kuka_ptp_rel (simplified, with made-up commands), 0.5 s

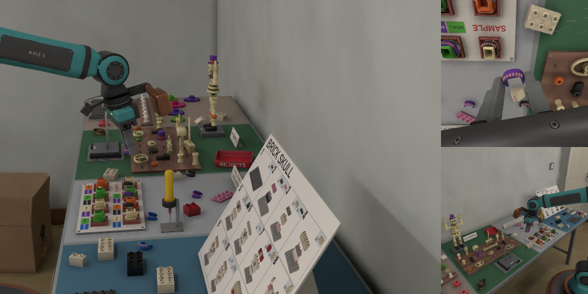R joints -26 -18 125 -2 62 7, 466 188 104, 19 5 -98, -33 94 -1, 28. Base. Camera 591 -1406 641, 7 94 -32, 100 -7 0

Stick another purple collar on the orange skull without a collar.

PTP_REL {A1 0.33, A2 -7.06, A3 8.65, A4 -2.03, A5 -2.46, A6 10.18}
GRIP(25.9)
